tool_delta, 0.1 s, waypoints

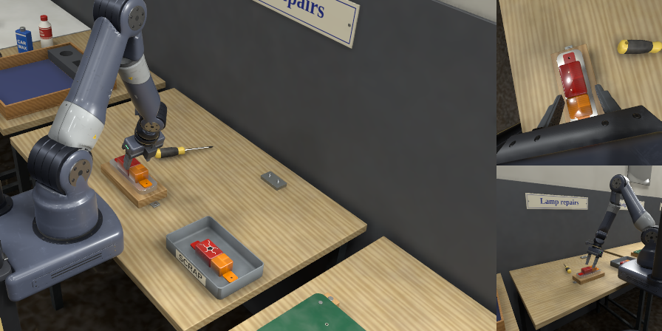R -251 1042 1474, -27 91 33, 75 -2 66, 61. Base. Camera 1136, 4 57 82, 100 -8 0

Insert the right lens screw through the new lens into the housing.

R471562462502492470494 B500500500
